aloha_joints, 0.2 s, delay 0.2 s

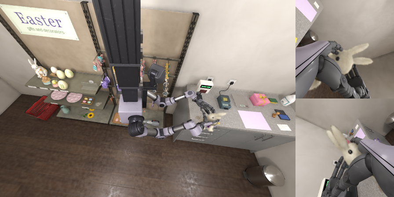R joints 36 -9 103 33 -61 77, 688 -72 306, 33 94 10, 93 -30 -23, 96, tips 14 -5 124, 30 143 97, 5 154 102, -20 146 96, -44 122 86. L joints 48 -11 81 56 -68 58, 692 -40 301, -11 -99 9, -96 13 23, 96, tips 15 12 123, 28 -120 114, 5 -126 122, -14 -87 124, -42 -114 94. Torso joints 474. Base. Camera 72 -557 1194, 7 60 -80, 100 -4 5
[0.834, -0.195, 1.410, 0.981, -1.195, 1.016, 1.00, 0.015, 0.012, 0.123, 0.028, -0.120, 0.114, 0.005, -0.126, 0.122, -0.014, -0.087, 0.124, -0.042, -0.114, 0.094, 0.625, -0.157, 1.789, 0.582, -1.070, 1.338, 1.00, 0.014, -0.005, 0.124, 0.030, 0.143, 0.097, 0.005, 0.154, 0.102, -0.020, 0.146, 0.096, -0.044, 0.122, 0.086, 0.474, 0.000, 0.000, 0.000]

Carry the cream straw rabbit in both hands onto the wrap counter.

[0.833, -0.195, 1.407, 0.990, -1.199, 1.015, 1.00, 0.015, 0.012, 0.123, 0.027, -0.119, 0.115, 0.005, -0.123, 0.123, -0.016, -0.097, 0.119, -0.043, -0.115, 0.093, 0.624, -0.158, 1.789, 0.593, -1.066, 1.333, 1.00, 0.014, -0.004, 0.124, 0.031, 0.143, 0.098, 0.005, 0.154, 0.102, -0.020, 0.145, 0.098, -0.045, 0.122, 0.086, 0.474, 0.000, -0.001, 0.000]
